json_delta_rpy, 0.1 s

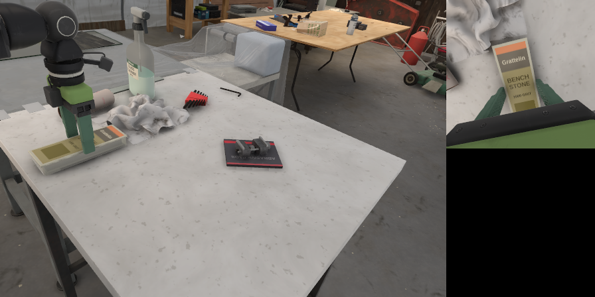R 509 -367 38, 1 0 -100, -71 -71 0, 71. Camera -84 -641 433, 83 -8 -55, -3 -99 10

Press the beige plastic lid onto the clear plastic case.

{"arm": {"grip": 0.51}}
